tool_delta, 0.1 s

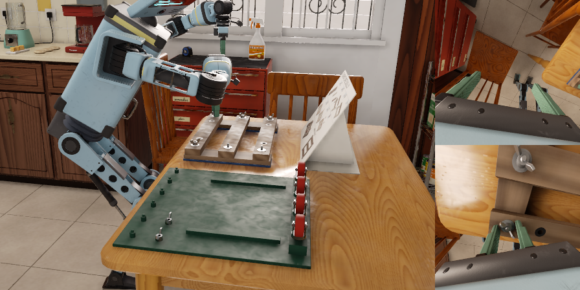R 0 516 1883, 0 100 0, 24 0 -97, 34. L 30 319 2304, 0 100 0, 2 0 -100, 110. Base. Camera 1338, 1 33 94, 100 -2 0

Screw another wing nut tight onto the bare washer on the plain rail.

R500500493 B500500500
